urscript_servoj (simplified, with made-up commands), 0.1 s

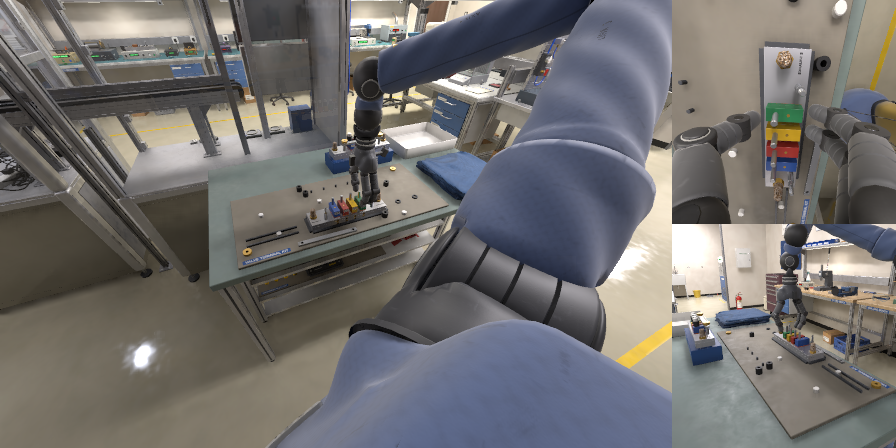R joints 1 117 -13 125 -65 15 -29, 482 -617 96, 0 0 -100, -89 45 0, 61, tips 0 -43 176, 15 41 178, -15 41 178. Torso joints 597. Base. Head -48 44. Camera 108 -70 586, 48 -53 -70, -74 -67 0
servoj([0.0231, 2.0369, -0.2298, 2.1762, -1.1400, 0.2618, -0.4979])
rq_move(152)
set_thumb([0.000, -0.043, 0.176])
set_index([0.015, 0.041, 0.178])
set_middle([-0.015, 0.041, 0.178])
set_torso([0.597])
set_base([0.000, 0.000, 0.0000])
set_head([-0.8392, 0.7665])

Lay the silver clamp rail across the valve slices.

servoj([0.0429, 2.0572, -0.2220, 2.1725, -1.1535, 0.2973, -0.5020])
set_thumb([0.000, -0.042, 0.176])
set_index([0.015, 0.042, 0.178])
set_base([0.000, 0.000, 0.0001])
set_head([-0.8380, 0.7665])
